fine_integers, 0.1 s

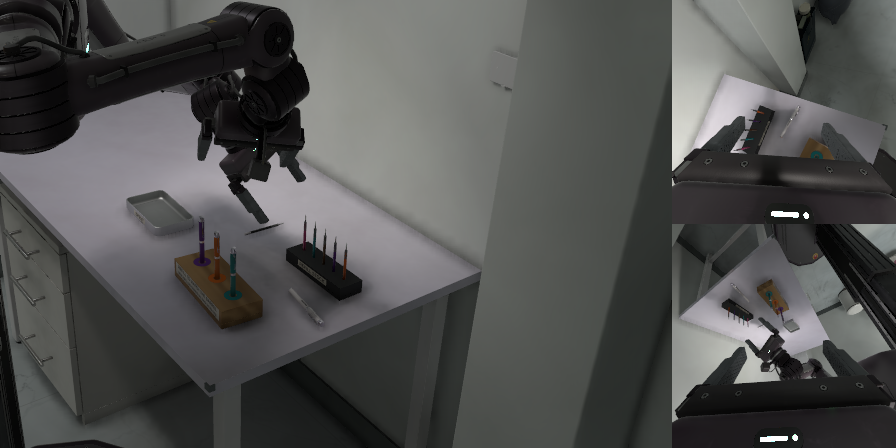R 357 -243 469, -10 66 -74, -99 0 13, 110. L 457 1 271, 55 -15 -82, -68 -66 -33, 110. Base. Camera 204 -1386 998, 22 85 -48, 97 -22 6
35663,-24314,46927,-17871,18862,8168,11000,45689,136,27062,-26156,12503,-8961,11000,0,0,0

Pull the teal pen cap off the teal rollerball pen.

37494,-23450,40010,-18599,16513,6192,11000,45707,117,27030,-26163,12504,-8957,11000,-9,-20,4
